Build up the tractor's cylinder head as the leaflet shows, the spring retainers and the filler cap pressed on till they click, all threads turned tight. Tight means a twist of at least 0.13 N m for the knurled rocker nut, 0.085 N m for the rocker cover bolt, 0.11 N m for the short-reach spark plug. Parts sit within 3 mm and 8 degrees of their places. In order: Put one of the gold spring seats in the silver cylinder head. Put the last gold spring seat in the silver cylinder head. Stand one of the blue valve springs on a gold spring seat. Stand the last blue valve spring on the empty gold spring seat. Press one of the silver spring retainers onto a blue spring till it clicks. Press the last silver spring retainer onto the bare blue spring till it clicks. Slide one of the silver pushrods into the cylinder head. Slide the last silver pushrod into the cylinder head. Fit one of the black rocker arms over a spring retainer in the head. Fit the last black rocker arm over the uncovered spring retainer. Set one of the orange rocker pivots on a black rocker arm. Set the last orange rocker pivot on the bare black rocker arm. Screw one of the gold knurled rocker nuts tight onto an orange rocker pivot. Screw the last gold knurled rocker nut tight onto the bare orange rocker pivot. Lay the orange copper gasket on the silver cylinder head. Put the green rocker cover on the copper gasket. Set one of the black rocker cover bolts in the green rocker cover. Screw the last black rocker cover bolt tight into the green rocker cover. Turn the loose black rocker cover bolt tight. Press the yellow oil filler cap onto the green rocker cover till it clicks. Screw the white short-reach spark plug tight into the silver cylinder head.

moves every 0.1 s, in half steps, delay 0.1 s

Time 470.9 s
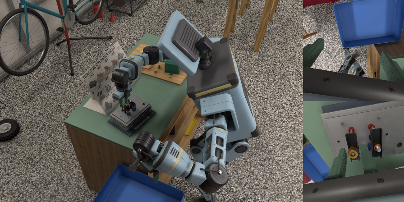C544 R450812562500600500559500581028e491770626 L486786431500600500435500576110e552764409

R501464503500500500503
R500466509500498500500
R503480521500494500500
R506490549500488500500
R506494576500484500500e514484575
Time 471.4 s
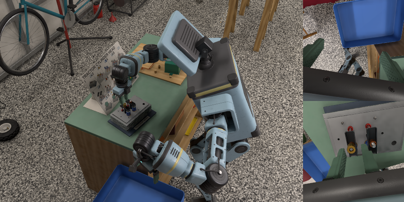C544 R451806564500600500558500582031e491767628 L486786431500600500435500576110e552764409

R508498596500480500500e522476594
R510496606500478500500e528486595
R512496612501476498500e533500590
R510496611501476498500e539502587
R510498611500476500500
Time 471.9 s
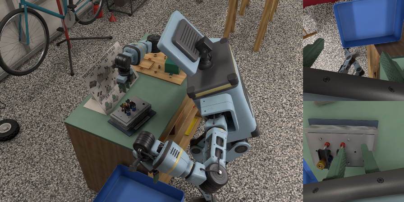C544 R453804589500600500542500591031e497764650 L486786431500600500435500576110e552764409

R510496611500476500500
R512500612501476498500
R511502609501476498500
R510506611500476500500
R510510611500476500500e556500559
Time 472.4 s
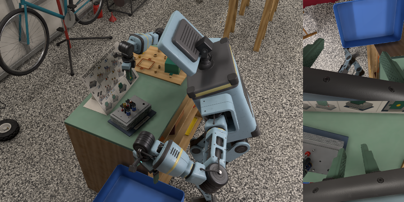C544 R456804619500600500520500598031e510766671 L486786431500600500435500576110e552764409

R510514611500476500500e558500556
R511516609500476500500e555504548
R510520606500476500500e552506540
R509522608502476501500e552504535
R511530609502476501500
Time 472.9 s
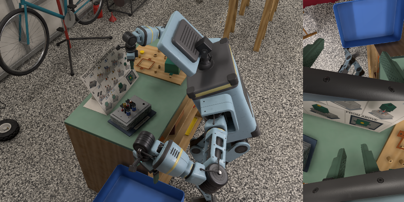C544 R459808651500600499495501600031e528767687 L486786431500600500435500576110e552764409

R512534607500476500500
R511536604500476500500
R509538604502478501500
R509540604502478501500
R509540604500478500500
